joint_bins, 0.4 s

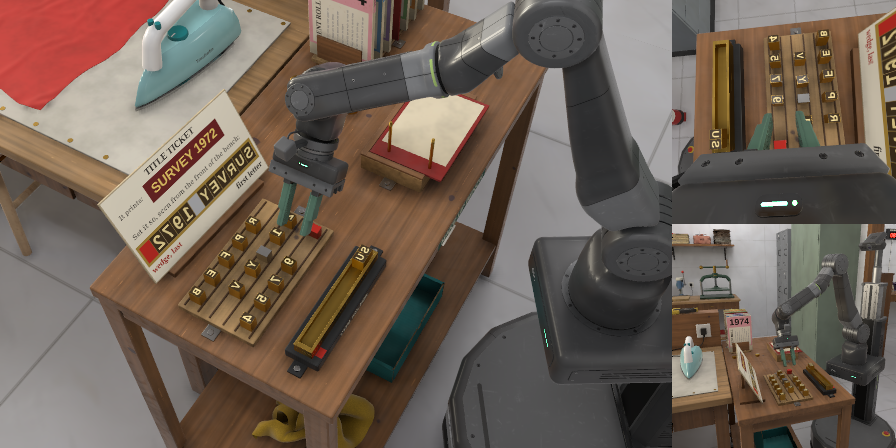R joints 13 35 80 36 60 91, 592 -58 83, 26 46 -85, 86 -51 -1, 32. Torso joints 361. Base. Camera 533 725 1124, -1 -60 -80, -100 2 -1

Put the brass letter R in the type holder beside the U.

134 157 85 125 141 132 74 128 128 128 128
